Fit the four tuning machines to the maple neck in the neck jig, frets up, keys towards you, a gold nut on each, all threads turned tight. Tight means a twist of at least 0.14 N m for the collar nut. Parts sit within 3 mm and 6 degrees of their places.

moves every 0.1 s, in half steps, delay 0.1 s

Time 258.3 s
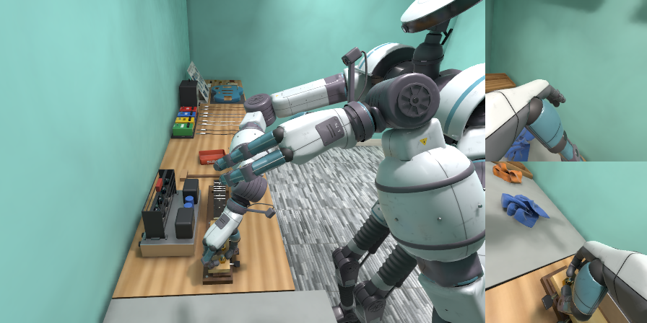C530 R488672400499600500421499438010t524536634i526580635m509554593e521599531 L505559360430556544556505583119t521514652i530370654m506370654e610627324

Rt500506499i500495500
R500498500t500505500
Rt500499500i500495500
Ri500495500
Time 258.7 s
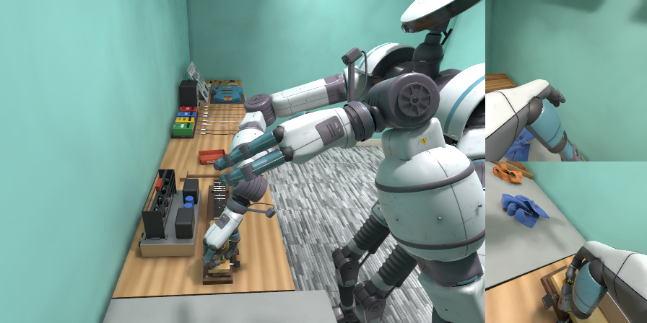C530 R488672400499600500421499438005t524539634i526576635m509554593e521599531 L505559360430556544556505583119t521514652i530370654m506370654e610627324

Rt500502498i500497499
Rt501510496i501493496m500500497
Rt502516493i503488493m500499496
Rt502517493i503487492m500500496
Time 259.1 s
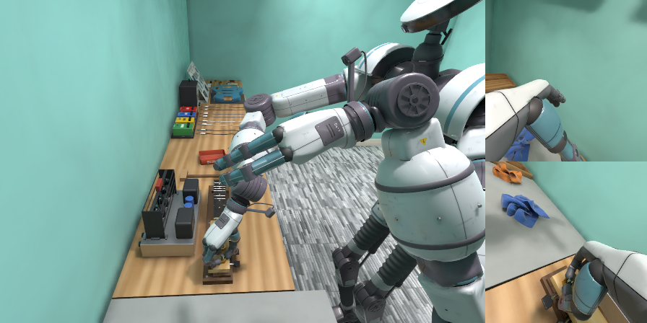C530 R488672400499600500421499438004t524539633i527573635m509554591e521599531 L505559360430556544556505583119t521514652i530370654m506370654e610627324

R500500500t502518492i503485492m500500496
Rm500500496
Ri502484491m500500496
Rm500500496
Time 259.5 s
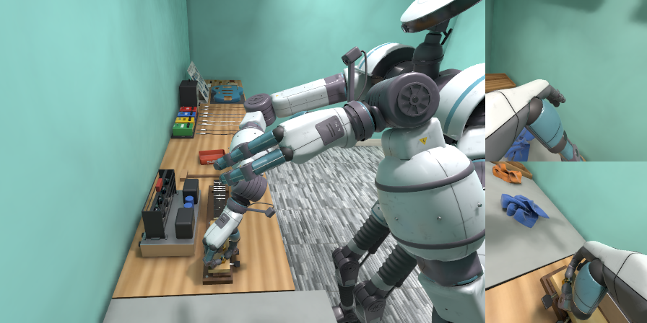C530 R488672400499600500421499439003t525540633i528574635m509554586e521599531 L505559360430556544556505583119t521514652i530370654m506370654e610627324

hold
Rm500500496
R500502500500502500500
R500502500500512500500
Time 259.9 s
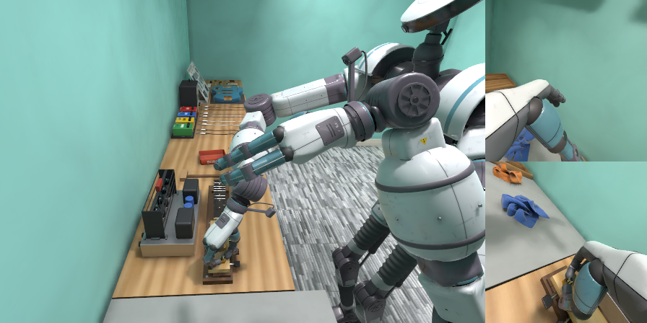C530 R488672400499600500421499439003t524540633i527574635m509554581e521599531 L505559360430556544556505583119t521514652i530370654m506370654e610627324

R500502500500522500500m500502498
R499502501500528500500
R499502501501528501500
R499502501501528501500e501508479
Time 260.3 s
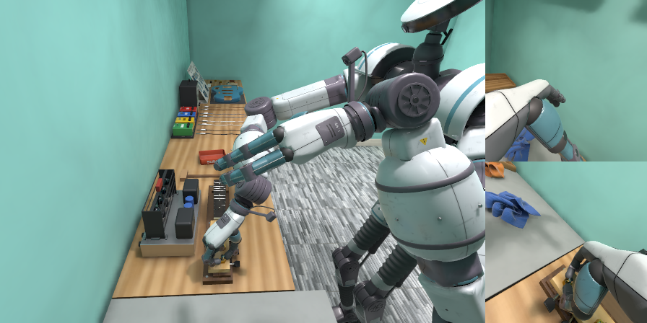C530 R488672400499600499412499452004t522540633i527574635m509556579e522601529 L505559360430556544556505583119t521514652i530370654m506370654e610627324

R499502501500528500500
R499502501501522499500
R499502501503514500500
R499502501501510501500
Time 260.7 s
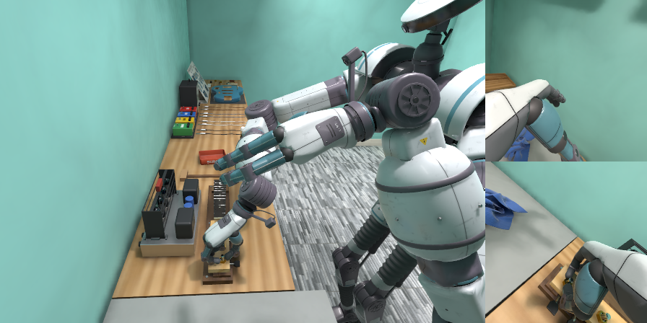C530 R488672400500600500405499468004t522540633i527574635m509556579e523604525 L505559360430556544556505583119t521514652i530370654m506370654e610627324

R500502503500510500500
R499502501500510500500
R499502501501510499500
R499502501501510499500
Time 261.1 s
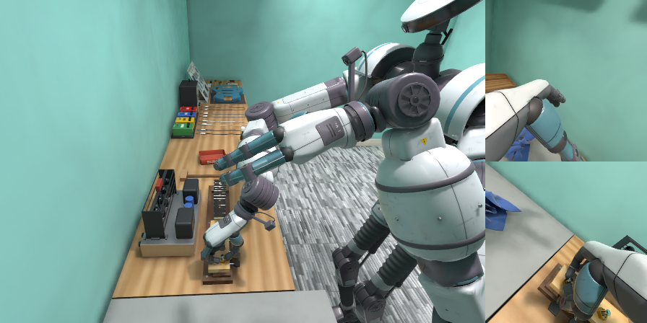C530 R488672400499600500403499474004t522540633i527574635m509556579e523605523 L505559360430556544556505583119t521514652i530370654m506370654e610627324

R499502501500510500500t505517492
R500502503500510500500
R500502503500510500500
R499502501501510501500
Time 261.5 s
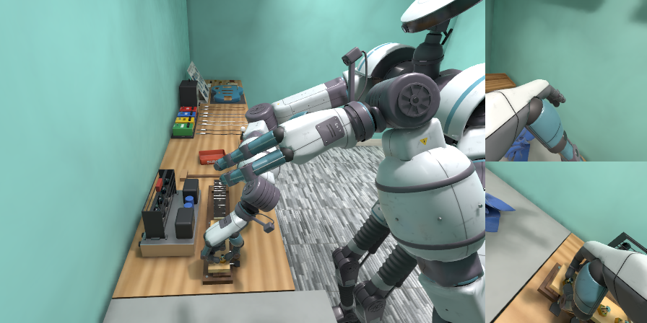C530 R488672400499600500402499481004t522540633i527574635m509556579e523606522 L505559360430556544556505583119t521514652i530370654m506370654e610627324

R500502503503510500500
R500500500499498499500
hold
hold
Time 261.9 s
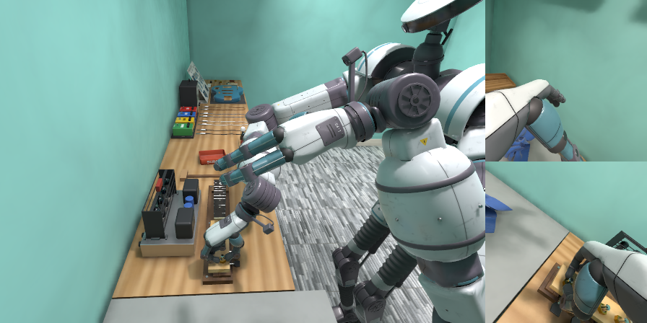C530 R488672400499600499402499482004t522540633i527574636m509556579e524606521 L505559360430556544556505583119t521514652i530370654m506370654e610627324

R500500500500500500500
Rt506517492
R500500500500504500500
R499502501503514500500
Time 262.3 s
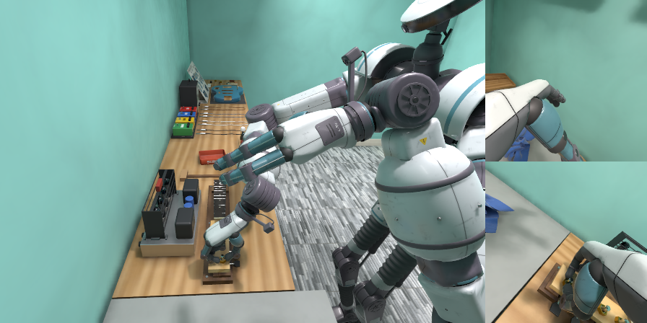C530 R488672400499600499402499482004t522540633i527574636m509556579e524606521 L505559360430556544556505583119t521514652i530370654m506370654e610627324

R499502501503520500500
R499502501501522499500
R500502500500524500500
R500502500501524501500e502504474
